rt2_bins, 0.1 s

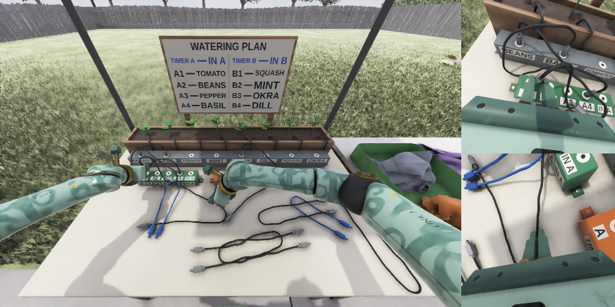R 474 72 35, 10 48 -87, 98 -18 2, 4. L 587 362 88, 76 2 -65, 2 -100 -1, 15. Base. Head 0 43. Camera 159 0 574, 73 0 -68, 0 -100 0

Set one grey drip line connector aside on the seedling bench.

0 128 126 128 128 128 129 255 128 128 128 128 128 128 255 128 128 128 128 128
